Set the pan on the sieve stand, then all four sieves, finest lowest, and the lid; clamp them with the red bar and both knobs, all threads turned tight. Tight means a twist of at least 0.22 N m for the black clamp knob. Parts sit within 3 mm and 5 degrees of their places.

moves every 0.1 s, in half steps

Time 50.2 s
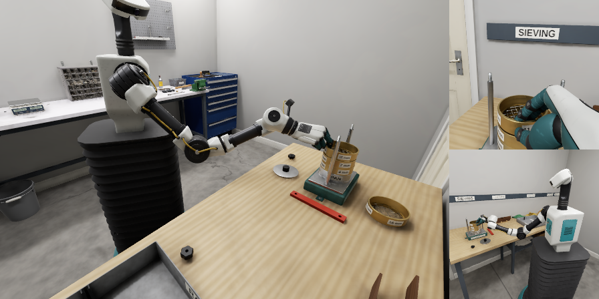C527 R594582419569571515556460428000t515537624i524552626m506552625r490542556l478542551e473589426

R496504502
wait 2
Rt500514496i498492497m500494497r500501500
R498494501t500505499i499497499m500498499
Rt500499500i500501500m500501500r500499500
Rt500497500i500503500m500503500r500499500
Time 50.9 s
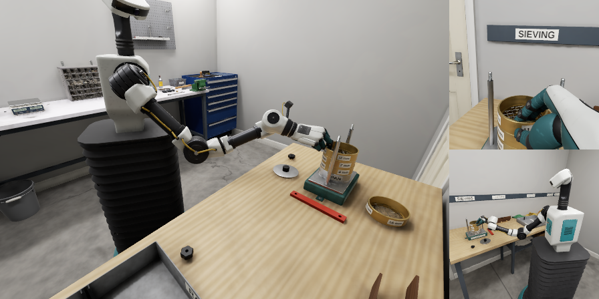C527 R594583419570570514556458428003t515535624i524553626m506552625r490543556l478542551e472590426

R496494502t500495500i500507501m500505500
R496490502t500487500i500515500m500515500r500499504l500498503
R496468502t500489500i500515500l500499503
R496446500t500495500i500509499m500510500r500499507l501498506
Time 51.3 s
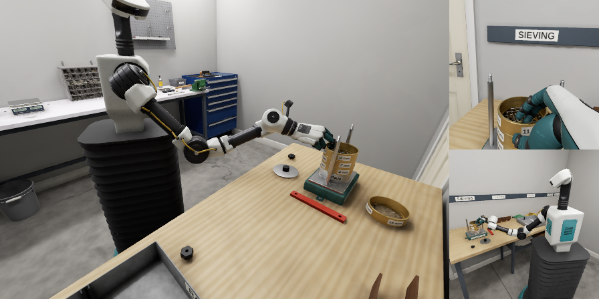C527 R594581419570570514556458428025t514525624i524565626m506565625r490541559l478541553e472589426

R492438497500498500500l500499502
R480446492498494501500t501502500r500500504l500500502
R453464475498486501500i500499500l501499503
R429482458498476501500r500500502
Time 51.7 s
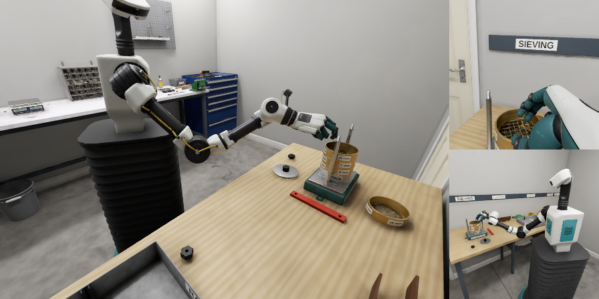C527 R590571417570570517559458431028t515525624i524568625m506568625r490540564l478540556e472589422

R425500442498468501500r500500502l501499503
R436512432498464501500
R461524421498462501500
R486530413499460503500
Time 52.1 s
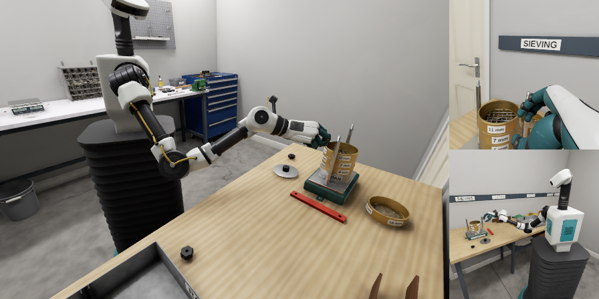C527 R578574404563571532574457448028t515525624i524568626m506568625r490540566l479539559e458587390

R509528412499466503500
R519526418499472503500
R519524423498476501500
R511522425500478500500
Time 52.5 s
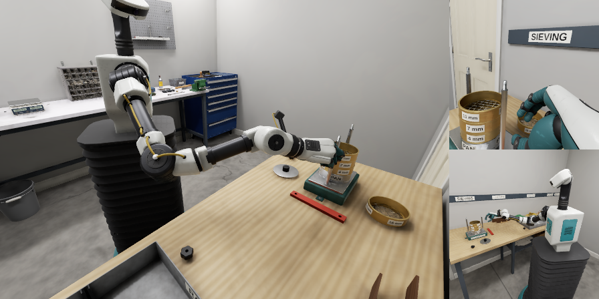C527 R580580389555572543583458464028t515525624i524568626m506568625r490540566l479539559e455574374

R502520425500480500500
R493518425498480501500
R478518422498482501500
R465514419498482501500
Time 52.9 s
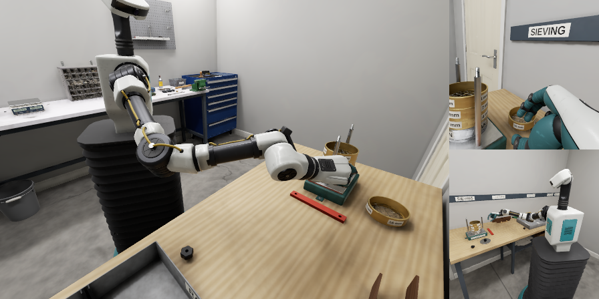C527 R580585371547573550588459477028t515525624i524568626m506568625r490540566l479539559e457564369

R459510429500486500500
R460502449500490500500
R473500473
R486496491
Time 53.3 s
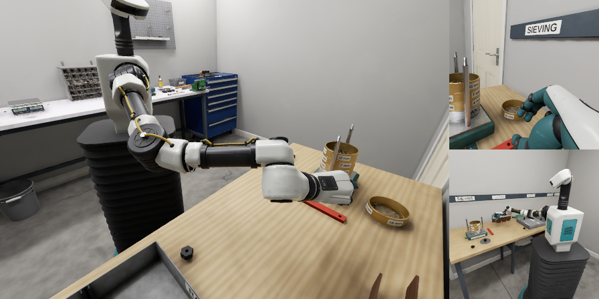C527 R573587359543573553590459484028t515525624i524568626m506568625r490540566l479539559e455557364

hold
hold
hold
R496496505
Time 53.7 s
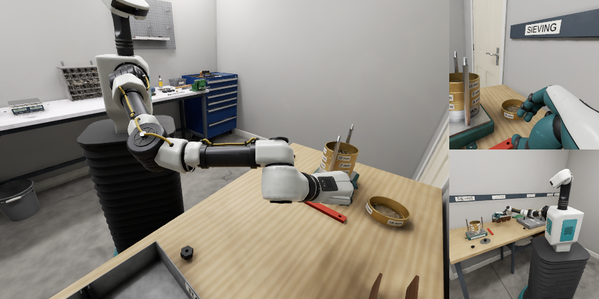C527 R573587359543573553590459484028t515525624i524568626m506568625r490540566l479539559e455557364

B501500500
B507500500
B516500500
B524500500
